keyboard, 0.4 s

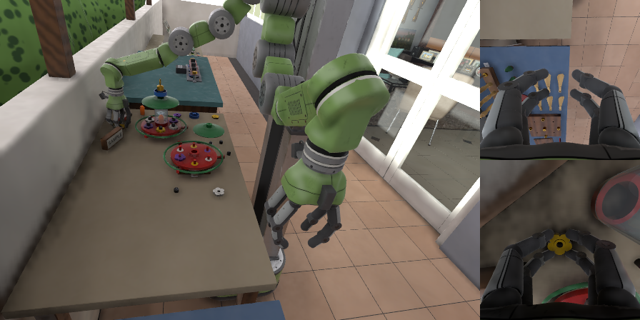R -478 597 1102, 0 100 0, 31 0 95, 17, tips 19 -16 145, 18 16 145, -18 16 146, -18 -17 146. L 144 342 315, 0 100 0, 99 0 15, 36, tips 18 26 146, 18 -26 146, -18 -26 146, -18 26 146. Base. Camera 611, 7 54 84, 99 -13 0

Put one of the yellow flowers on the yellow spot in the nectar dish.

R> r14 x15 middle 0 1 0
